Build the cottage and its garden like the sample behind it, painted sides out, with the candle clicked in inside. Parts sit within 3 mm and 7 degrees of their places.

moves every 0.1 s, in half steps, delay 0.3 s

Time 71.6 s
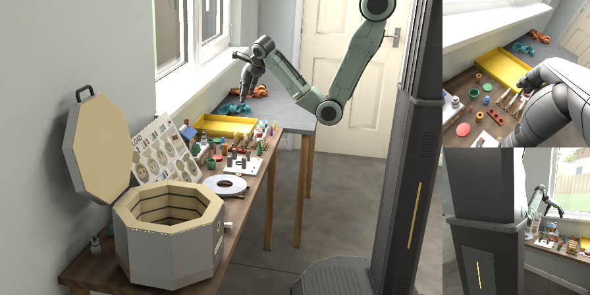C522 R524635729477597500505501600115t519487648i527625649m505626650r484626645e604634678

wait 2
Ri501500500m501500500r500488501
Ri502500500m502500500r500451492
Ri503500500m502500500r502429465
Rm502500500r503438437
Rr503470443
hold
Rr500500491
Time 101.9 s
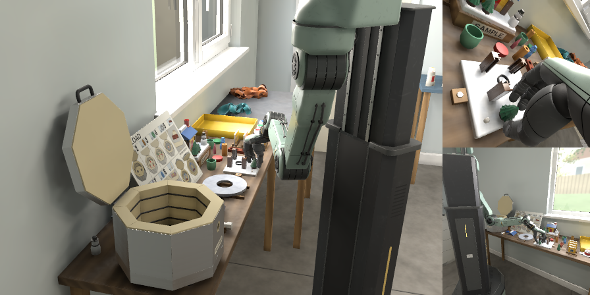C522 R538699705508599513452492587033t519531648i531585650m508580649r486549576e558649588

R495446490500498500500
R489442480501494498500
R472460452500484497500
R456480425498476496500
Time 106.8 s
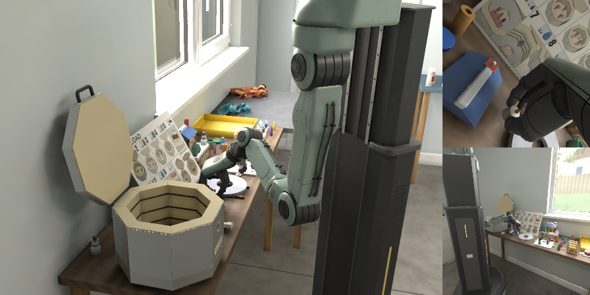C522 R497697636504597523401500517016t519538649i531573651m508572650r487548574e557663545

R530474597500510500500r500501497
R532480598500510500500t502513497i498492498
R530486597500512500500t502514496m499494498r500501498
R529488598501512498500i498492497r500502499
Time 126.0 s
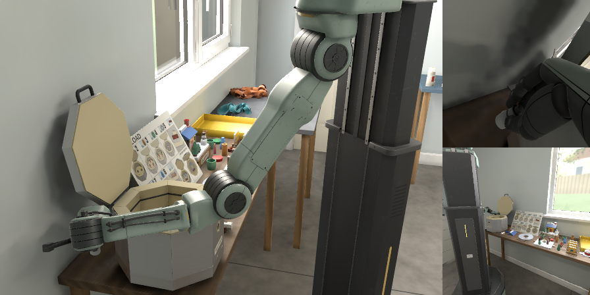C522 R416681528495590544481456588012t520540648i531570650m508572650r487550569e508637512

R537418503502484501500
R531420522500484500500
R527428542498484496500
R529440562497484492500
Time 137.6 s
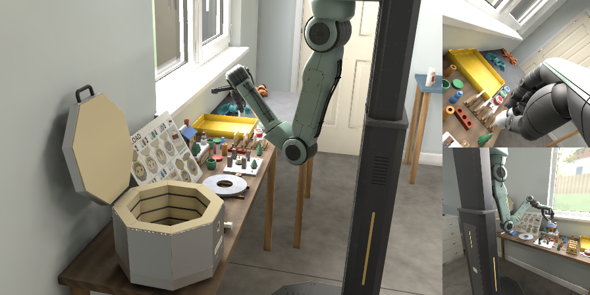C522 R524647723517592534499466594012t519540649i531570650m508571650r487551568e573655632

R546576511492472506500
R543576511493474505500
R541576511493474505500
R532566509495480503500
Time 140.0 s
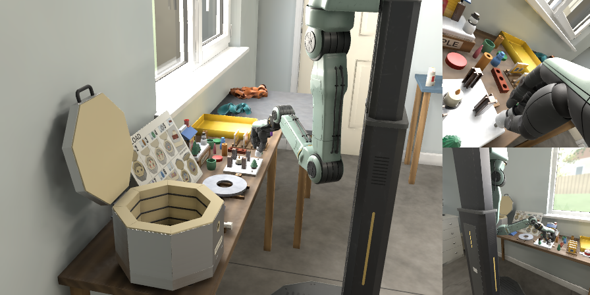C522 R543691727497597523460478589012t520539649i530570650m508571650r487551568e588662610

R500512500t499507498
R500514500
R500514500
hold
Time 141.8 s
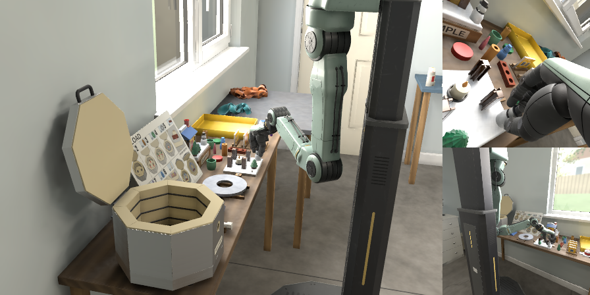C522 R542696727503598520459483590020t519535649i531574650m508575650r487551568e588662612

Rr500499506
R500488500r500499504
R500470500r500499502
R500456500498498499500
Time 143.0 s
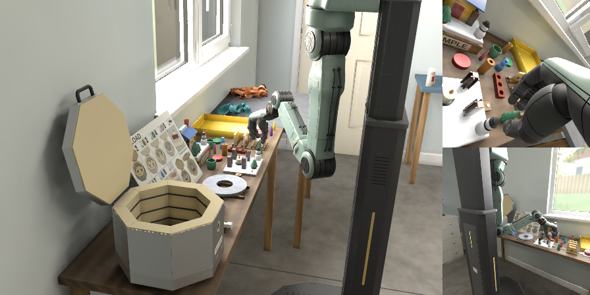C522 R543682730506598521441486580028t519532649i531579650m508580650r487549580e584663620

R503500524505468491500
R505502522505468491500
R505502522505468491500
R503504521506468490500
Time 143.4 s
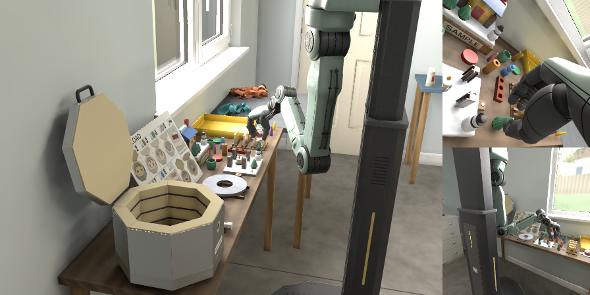C522 R544681736508596525422490562028t519532649i531579650m508580650r487549580e582663629

R503506521506468490500
R503508521507468492500
R505510522508468494500
R504514520508470494500
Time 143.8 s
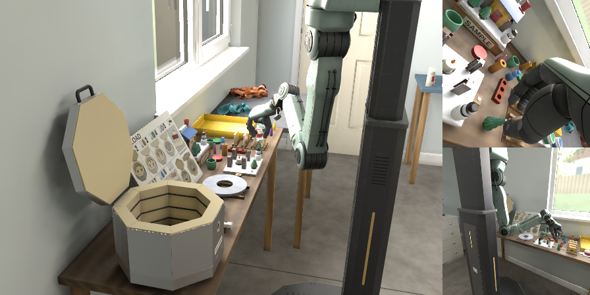C522 R544682741509594532409495540028t519532649i531579650m508580650r487549580e581662636

R504518517508472494500
R504520511507478495500
R502518504504484495500
R502512501503490497500
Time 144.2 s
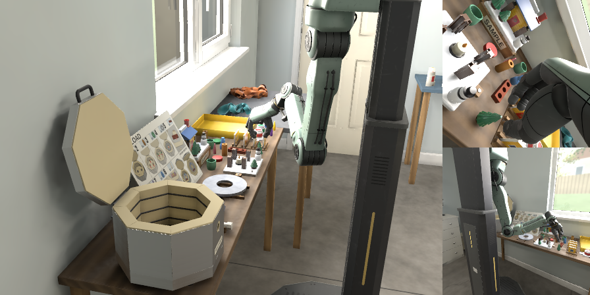C522 R545684746505592539401498517028t519532649i531579650m508580650r487549580e581661643

hold
hold
hold
R500516500
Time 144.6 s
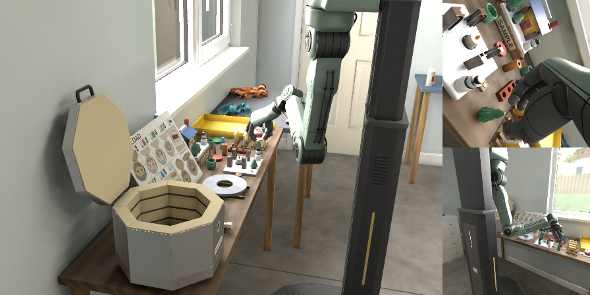C522 R545687747503591542400500506028t519532649i531579650m508580650r487549580e582661645

R500530500
R498536499
R500538497
R501536498
R501528498
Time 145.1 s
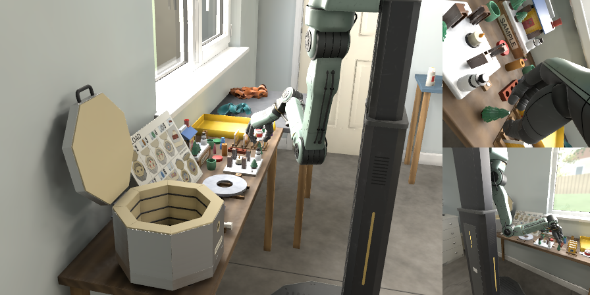C522 R546691747503591542400500506028t519532649i531579650m508580650r487549580e582661644

R500514500
hold
hold
hold
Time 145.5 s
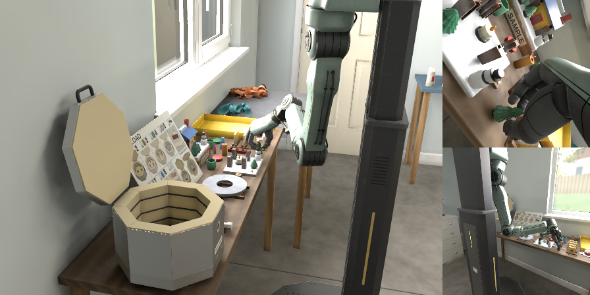C522 R546698747503591542400500506028t519532649i531579650m508580650r487549580e582662642

R500500500
Rt501503500i500499500m500498500
Rt501507500i500496500m500495500
Rm500495500
Rt500506500i500495500m500495500
Rt500506500i500495500m500495500
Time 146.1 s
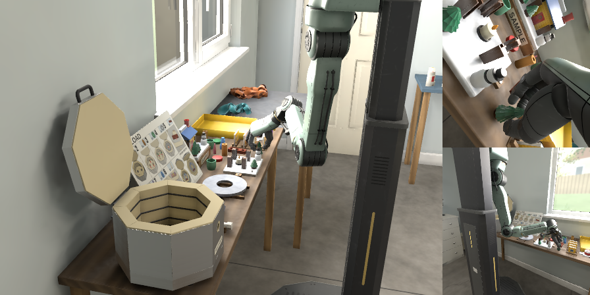C522 R546699747503591542400500506026t519534649i531579650m508579650r487549580e582662641

Rt500506500i500495500m500495500
Rt500500499i500501500m500495500
Ri500501500m500494500
Rt500506498i500497499m500499499
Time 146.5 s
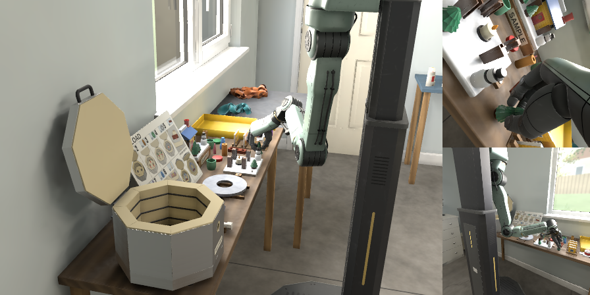C522 R546699747503591542400500506014t519540649i531574650m508572650r487549580e582662641

Rt501511498i499494499m500499499r500500498
R500496500r500500496
R500480497t501510498m500497498
R497460492500498500500i499494498m500496498r500500496
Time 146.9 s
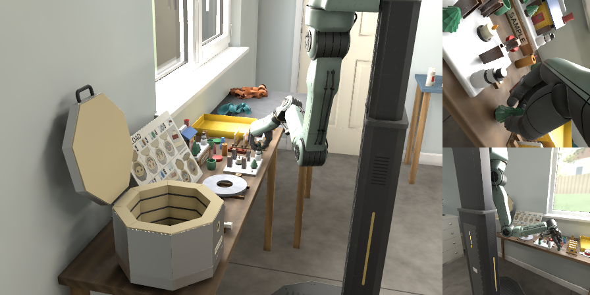C522 R546699747503591542400500506012t519540649i531574650m508569650r487549580e582662641

R492440475500494500500r500500497
R490430457500492500500t501510497r500500497
R485434440500488500500r500500497
R482444432500486500500t502511497i499494498m499495498r500501497
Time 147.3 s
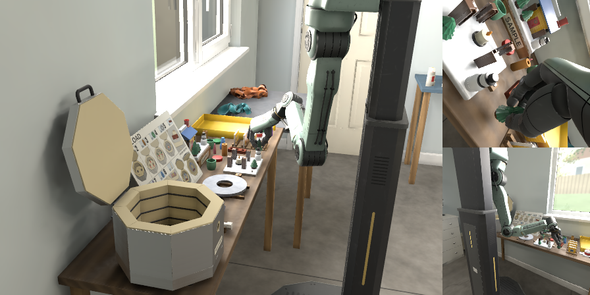C522 R545693745502591542400500505011t519542649i531574650m508570650r487549575e582662642

R483464422500486500500t502512497i499493498r500501497
R484480415499486502500r500501497
R483496406497484500500r500501497
R481508402497484500500
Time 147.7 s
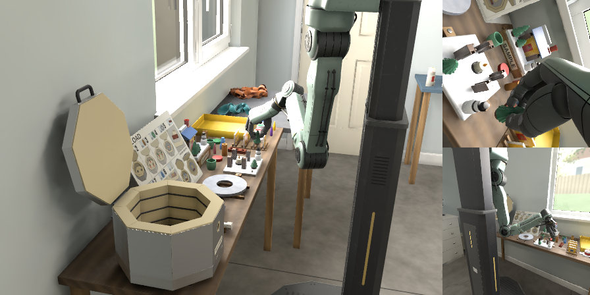C522 R542679732499590544400500496010t519543649i531573650m508570650r487549571e582662637

R483520403497484500500
R484528408498484499500r500501499
R487540423500488500500
R490548441499490502500
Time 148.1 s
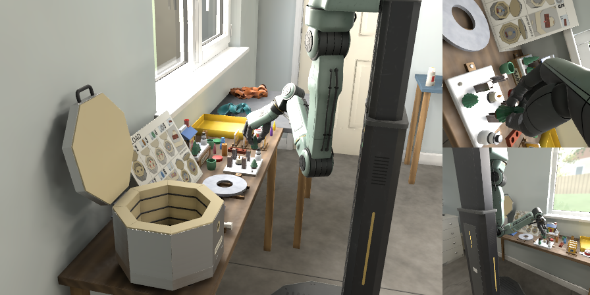C522 R538679711494590542401500485009t519543649i531574650m508569650r487550568e583663623

R496546465
R499534486
R500518494500498500500
hold
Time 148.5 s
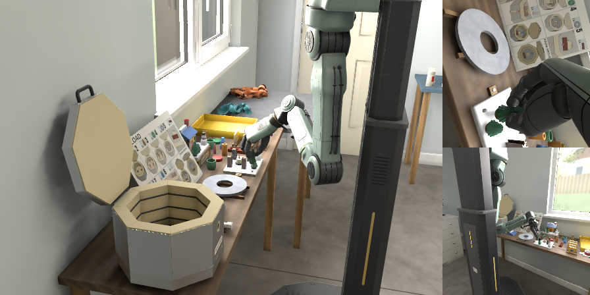C522 R535688696490590542403500476009t519543649i531574650m508569650r487551567e587662606

R500500500
hold
R499500502497500500500
R500500503493500499500
R502502504490500497500
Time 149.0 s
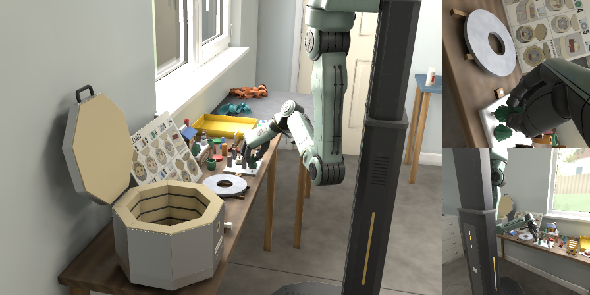C522 R535691695490590542403500475009t519543649i531574650m508569650r487551567e588661603

R500502503488500495500
R500504503487500497500
R500508503491500498500
R499512502
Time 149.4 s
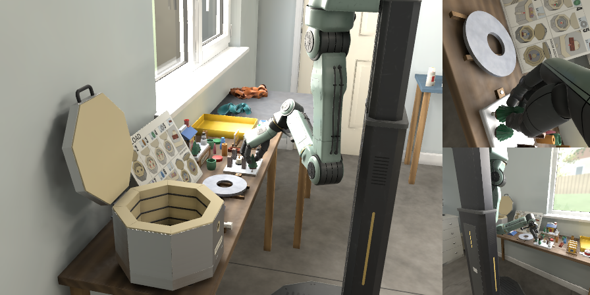C522 R535692695491592537403500475009t519543649i531574650m508569650r487551567e587661606

R500514500
R500514500
R500508500
Ri498492497
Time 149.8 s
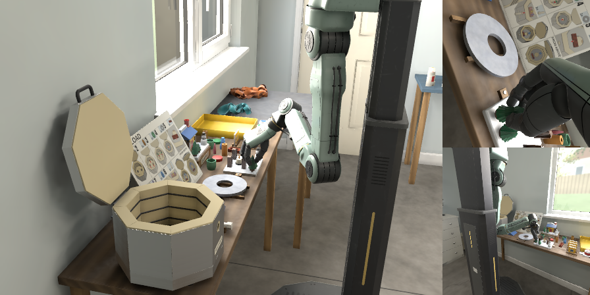C522 R535693696492595532403500475009t519543649i531574650m508569650r487551567e587662610

hold
hold
Rt501506498i500496499m500498499
Rt501500500i501500500m500501500
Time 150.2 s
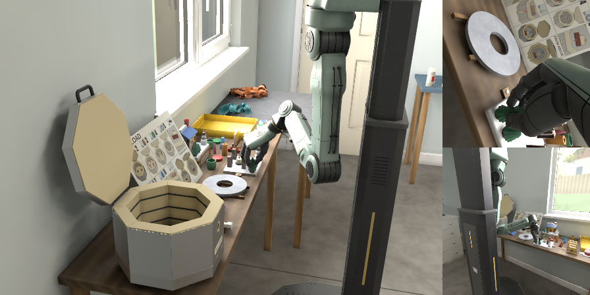C522 R535695695492595532403500475009t519543649i531573650m508569650r487551567e587662609

Rt500499500i500501500
Rm500501500
Rt500499500i499501500m500501500
Rt500499500i500501500m500502500
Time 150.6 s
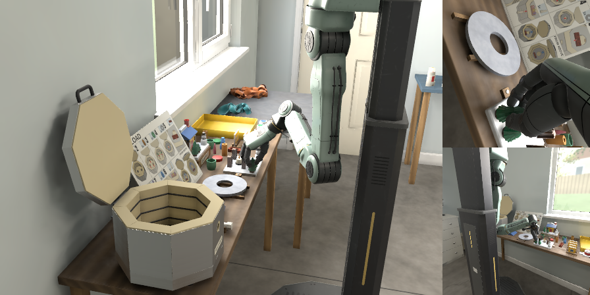C522 R535695695492595532403500475010t519542649i531574650m508570650r487551567e587662609

Rt500495500i500505500m500506500r500500501
Rt501490499i500509500m500509500r500498506
Rt501492499m500507500
Rt501496500i500502500r500499506
Ri500498500r500499506
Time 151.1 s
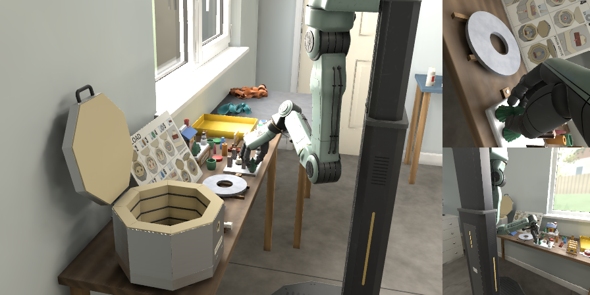C522 R535695695492595532403500475018t519539649i531578650m508574650r487551568e587662609

Ri500496500r500499506
R500490500i500497500
R500472500m501500500
R500458500r500500501
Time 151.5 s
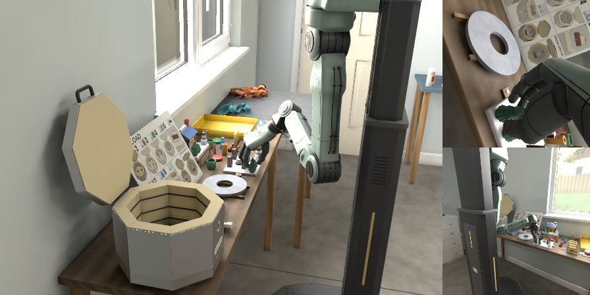C522 R535695695492595532403500475029t520533649i531582650m508580650r487549576e587662609

R500452500
R497452513498502499500
R493456533496504499500
R490466555490508499500
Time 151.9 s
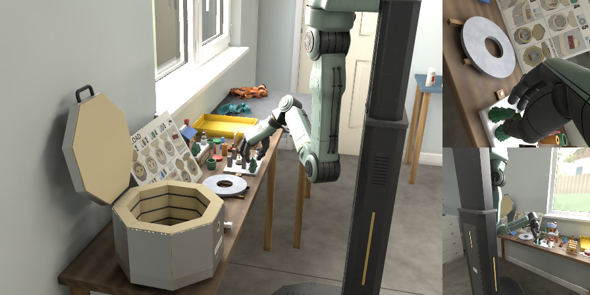C522 R535689695492594532403500475028t520533649i531579650m508580650r487548579e586662610

R487482571489510498500
R486492578487512497500
R485494579486514498500
R485496579486514498500
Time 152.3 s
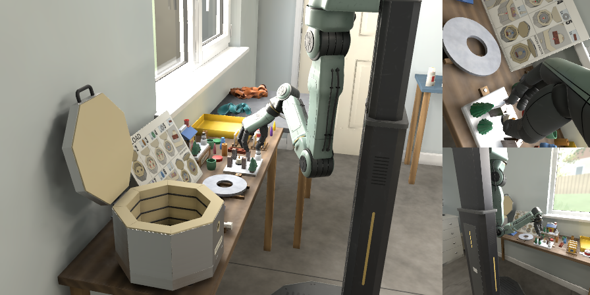C522 R534680704495596527402500480028t520533649i531579650m509580650r487548580e584663622

R486498580486514498500
R486500580486514498500
R488502579487514500500
R486502578486514501500
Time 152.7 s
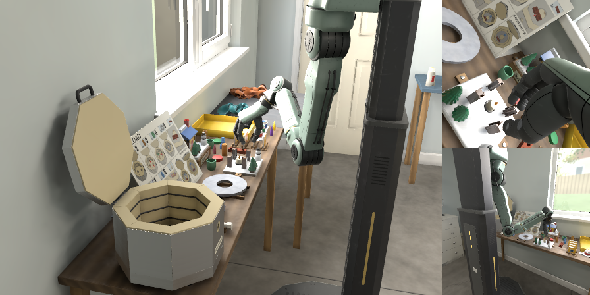C522 R530680721499599517401500489028t520533649i531579650m509580650r487548580e579661643

R486502578486516501500
R486504580486516501500
R488506579486514501500
R488506579486514501500
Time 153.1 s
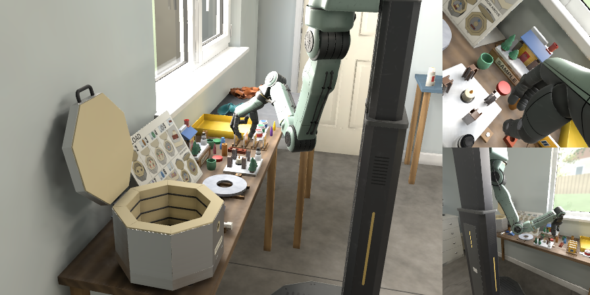C522 R527680738500600504400500500028t520533649i531579650m509580650r487548580e575656661

R488506579487516502500
R489508577489514504500
R490510570490512502500
R489510565490510502500
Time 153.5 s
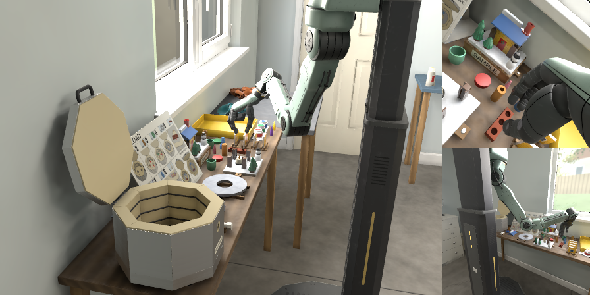C522 R524681755500600492401501511028t520533649i531579650m509580650r487548580e572647678

R490512557493510502500
R493512552496508502500
R494514547497508503500
R494518537497506503500
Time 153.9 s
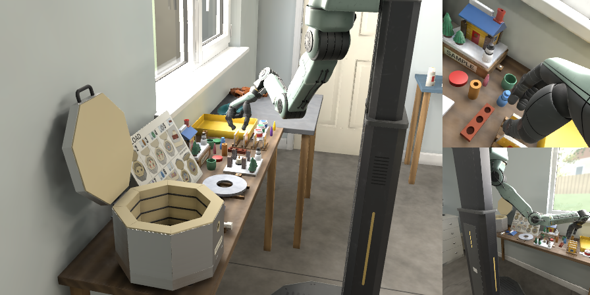C522 R522683770497598482402501520028t520533649i531579650m509580650r487548580e570635693

R496522526499504502500
R498514514500502500500
hold
R500500500
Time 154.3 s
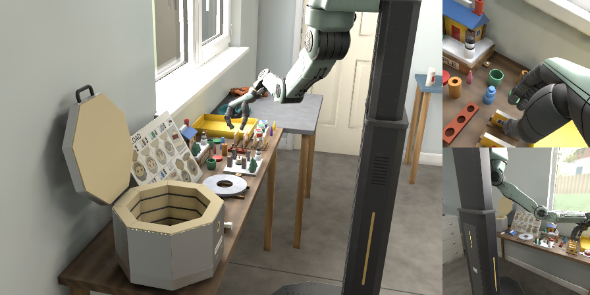C522 R520687779494597478403500525028t520533649i531579650m509580650r487548580e569622704

hold
Rt500503500i500497500m500498500
Rt500506500i500494500m500495500
hold
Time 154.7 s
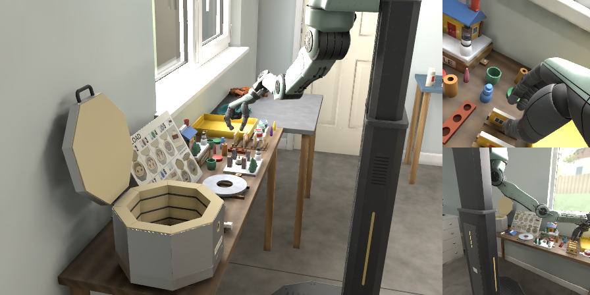C522 R520688780494597478403500525028t520533649i531579650m509580650r487548580e569619707

Ri500496500m500495500
Rt500505498i499497499m500498499r500500499
Rt500501500i500499500m500498500r500500501
R500502500r500500501
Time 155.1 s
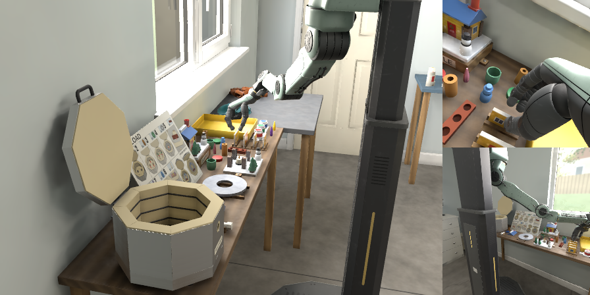C522 R520688780494597478403500525017t520538649i531574650m509575650r487548580e569619706

R500512500r500500501
R500524500
R500528500
R500526500
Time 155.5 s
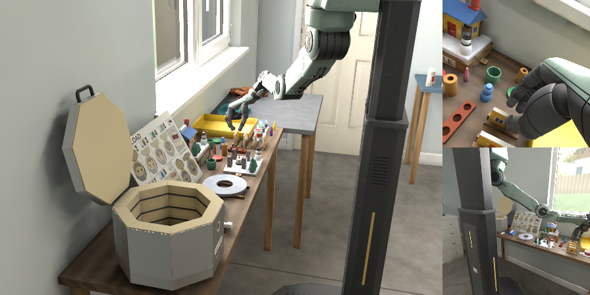C522 R520689780494597478403500525014t520540649i531573650m509573650r487548580e569619706

R500514500
hold
hold
Rt500503500i500497500m500498500
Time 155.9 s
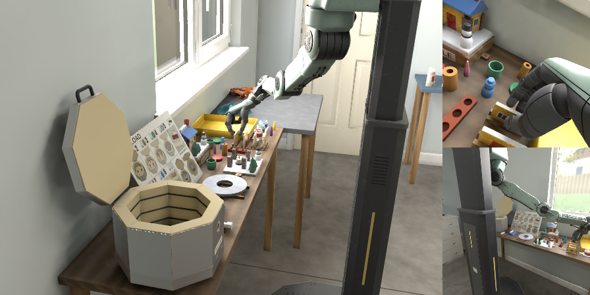C522 R520694780494597478403500525014t520539649i531573650m509573650r487548580e569616708

Rt500507500i500494500m500495500
Ri500494500
Rt500506500i500494500m500495500
Rt500501499i500498499m500495500
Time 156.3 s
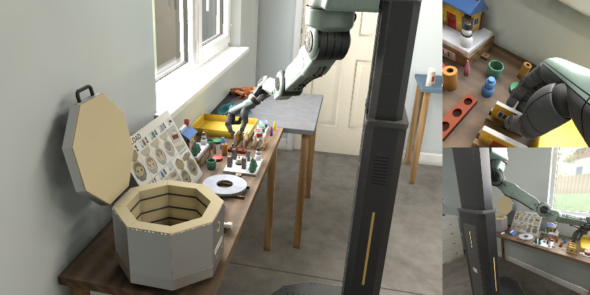C522 R520695780494597478403500525012t520541649i531571650m509572650r487548580e569616708

Rt500505498i499497499m499498499r500500499
Rt501511496i499496498m499497498r500500497
Rt501516495i498494498m499496497r500500496
hold
